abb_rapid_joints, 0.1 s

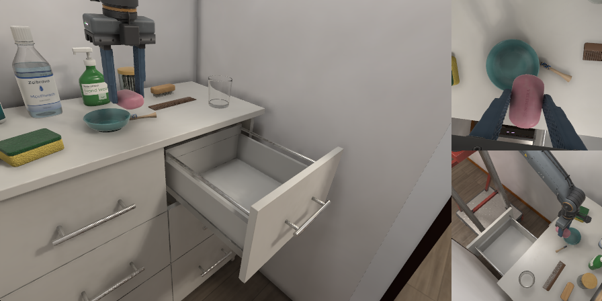R joints -3 57 63 -1 53 4, 810 45 305, 12 0 -99, 0 -100 0, 54. Torso joints 709. Camera 248 284 492, 60 -63 -49, -70 -71 7
MoveAbsJ [-3.5,57.1,63.5,-0.8,52.8,3.7], vmax, fine, tool0;
g_MoveTo 53.6;
Set_torso [709.2];

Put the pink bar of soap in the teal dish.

MoveAbsJ [-5.0,62.6,53.6,-0.5,55.1,3.2], vmax, fine, tool0;
g_MoveTo 44.1;
